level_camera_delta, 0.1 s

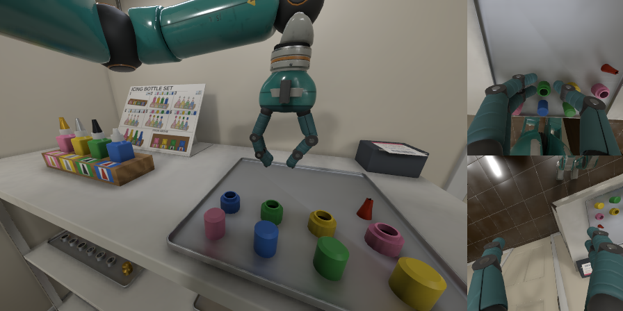R 429 -160 -66, 1 100 0, -78 0 63, 126, tips 0 -75 146, 12 74 147, -12 74 147. L 89 107 280, 0 100 0, 93 0 -36, 25, tips 0 22 146, 12 -20 147, -12 -21 147. Base. Head 39 20. Camera 207, 0 34 94, 100 0 0

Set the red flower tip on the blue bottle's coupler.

R500500500500500500500i500500500m500500500 L549510484500500499501t500500500i500500500m500499500 B500500500
